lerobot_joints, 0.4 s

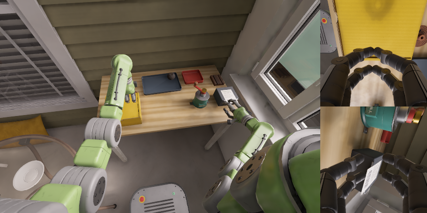R joints 56 -8 43 46 88 -73 -80, 533 -503 95, 90 11 -41, 37 28 89, 30, tips 18 -23 146, 18 23 146, -18 23 146, -18 -23 147. L joints -12 28 37 39 48 -131 -121, 622 78 163, 0 0 -100, 100 -1 0, 0, tips 18 6 146, 18 -6 147, -18 -8 146, -18 4 146. Torso joints 736. Base. Camera 105 -13 812, 56 -9 -82, -15 -99 0
{"right_j1.pos": 56.2, "right_j2.pos": -7.7, "right_j3.pos": 43.1, "right_j4.pos": 46.2, "right_j5.pos": 87.6, "right_j6.pos": -73.4, "right_j7.pos": -80.0, "right_grip.pos": 24, "right_thumb_x.pos": 18.4, "right_thumb_y.pos": -23.3, "right_thumb_z.pos": 146.0, "right_index_x.pos": 18.4, "right_index_y.pos": 23.2, "right_index_z.pos": 146.5, "right_middle_x.pos": -18.4, "right_middle_y.pos": 22.6, "right_middle_z.pos": 146.4, "right_ring_x.pos": -18.4, "right_ring_y.pos": -23.1, "right_ring_z.pos": 146.6, "left_j1.pos": -12.3, "left_j2.pos": 28.4, "left_j3.pos": 36.7, "left_j4.pos": 39.0, "left_j5.pos": 47.7, "left_j6.pos": -131.0, "left_j7.pos": -120.7, "left_grip.pos": 0, "left_thumb_x.pos": 18.4, "left_thumb_y.pos": 6.4, "left_thumb_z.pos": 146.1, "left_index_x.pos": 18.4, "left_index_y.pos": -6.2, "left_index_z.pos": 146.5, "left_middle_x.pos": -18.4, "left_middle_y.pos": -8.3, "left_middle_z.pos": 146.3, "left_ring_x.pos": -18.4, "left_ring_y.pos": 4.4, "left_ring_z.pos": 146.4, "t1.pos": 736.2, "forward.pos": 0.0, "left.pos": 0.0, "turn_left.pos": 0.0}

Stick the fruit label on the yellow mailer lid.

{"right_j1.pos": 59.4, "right_j2.pos": -1.3, "right_j3.pos": 38.6, "right_j4.pos": 40.2, "right_j5.pos": 91.9, "right_j6.pos": -66.9, "right_j7.pos": -74.6, "right_grip.pos": 24, "right_thumb_x.pos": 18.4, "right_thumb_y.pos": -23.6, "right_thumb_z.pos": 146.1, "right_index_x.pos": 18.4, "right_index_y.pos": 23.1, "right_index_z.pos": 146.5, "right_middle_x.pos": -18.4, "right_middle_y.pos": 22.4, "right_middle_z.pos": 146.1, "right_ring_x.pos": -18.4, "right_ring_y.pos": -22.7, "right_ring_z.pos": 146.5, "left_j1.pos": -12.3, "left_j2.pos": 28.4, "left_j3.pos": 36.7, "left_j4.pos": 39.0, "left_j5.pos": 47.7, "left_j6.pos": -131.0, "left_j7.pos": -120.7, "left_grip.pos": 0, "left_thumb_x.pos": 18.4, "left_thumb_y.pos": 3.2, "left_thumb_z.pos": 144.6, "left_index_x.pos": 18.4, "left_index_y.pos": -1.4, "left_index_z.pos": 144.0, "left_middle_x.pos": -18.4, "left_middle_y.pos": -3.6, "left_middle_z.pos": 144.9, "left_ring_x.pos": -18.4, "left_ring_y.pos": 0.2, "left_ring_z.pos": 145.0, "t1.pos": 736.2, "forward.pos": 0.0, "left.pos": 0.0, "turn_left.pos": 0.0}
